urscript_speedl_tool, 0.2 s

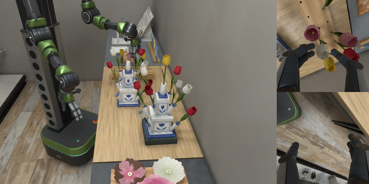R -357 793 920, 9 99 -10, 75 -13 -64, 126, tips 0 -75 146, 12 74 147, -12 74 147. L -1 675 1451, 6 99 10, 43 -11 89, 43, tips 0 30 145, 12 -29 147, -12 -30 147. Base. Camera 873, 1 57 82, 100 -2 0

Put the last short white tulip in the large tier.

speedl(in_tool([0.000, 0.000, 0.000, 0.00, 0.00, 0.00]), a=5) # right
rq_move(0) # right
set_thumb([0.000, 0.000, 0.000]) # right
set_index([0.000, 0.000, 0.000]) # right
set_middle([0.000, 0.000, 0.000]) # right
speedl(in_tool([0.001, -0.001, 0.006, 0.00, 0.00, 0.00]), a=5) # left
rq_move(169) # left
set_thumb([0.000, 0.000, 0.000]) # left
set_index([0.000, 0.000, 0.000]) # left
set_middle([0.000, 0.000, 0.000]) # left
set_base([0.000, 0.000, 0.00])
